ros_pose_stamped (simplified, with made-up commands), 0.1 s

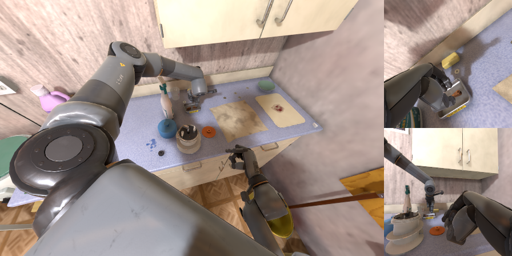R 404 18 139, 26 79 -55, 82 12 56, 0, tips 24 44 80, 23 47 124, 6 44 75, -13 40 67. L 672 333 62, 1 0 -100, -68 -73 -1, 21, tips 17 -28 123, 25 -66 124, 6 -65 123, -13 -40 63. Base. Head 30 54. Camera 115 37 645, 51 29 -81, 50 -87 0
right_pose: {position: {x: 0.4042, y: 0.0182, z: 0.1389}, orientation: {x: -0.477, y: -0.740, z: -0.458, w: 0.119}}
right_gripper: {position: 0.0000}
right_thumb: {thumb_x: 0.0237, thumb_y: 0.0439, thumb_z: 0.0805}
right_index: {index_x: 0.0235, index_y: 0.0472, index_z: 0.1238}
right_middle: {middle_x: 0.0056, middle_y: 0.0440, middle_z: 0.0751}
right_ring: {ring_x: -0.0131, ring_y: 0.0402, ring_z: 0.0670}
left_pose: {position: {x: 0.6722, y: 0.3334, z: 0.0617}, orientation: {x: -0.931, y: 0.366, z: -0.003, w: 0.003}}
left_gripper: {position: 0.0211}
left_thumb: {thumb_x: 0.0166, thumb_y: -0.0278, thumb_z: 0.1233}
left_index: {index_x: 0.0252, index_y: -0.0660, index_z: 0.1243}
left_middle: {middle_x: 0.0056, middle_y: -0.0648, middle_z: 0.1235}
left_ring: {ring_x: -0.0132, ring_y: -0.0403, ring_z: 0.0629}
base: {forward: 0.0000, left: 0.0000, turn_left: 0.000}
head: {pan: 0.523, tilt: 0.941}

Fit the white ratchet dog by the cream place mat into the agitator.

right_pose: {position: {x: 0.4035, y: 0.0183, z: 0.1392}, orientation: {x: -0.477, y: -0.741, z: -0.458, w: 0.119}}
right_thumb: {thumb_x: 0.0237, thumb_y: 0.0441, thumb_z: 0.0801}
right_index: {index_x: 0.0236, index_y: 0.0476, index_z: 0.1242}
right_middle: {middle_x: 0.0056, middle_y: 0.0433, middle_z: 0.0750}
right_ring: {ring_x: -0.0126, ring_y: 0.0397, ring_z: 0.0672}
left_pose: {position: {x: 0.6319, y: 0.3238, z: 0.0806}, orientation: {x: -0.899, y: 0.437, z: -0.019, w: 0.022}}
left_gripper: {position: 0.0216}
left_thumb: {thumb_x: 0.0172, thumb_y: -0.0280, thumb_z: 0.1234}
left_index: {index_x: 0.0256, index_y: -0.0670, index_z: 0.1247}
left_middle: {middle_x: 0.0056, middle_y: -0.0659, middle_z: 0.1244}
left_ring: {ring_x: -0.0132, ring_y: -0.0403, ring_z: 0.0662}
base: {forward: -0.0001, left: 0.0000, turn_left: 0.000}
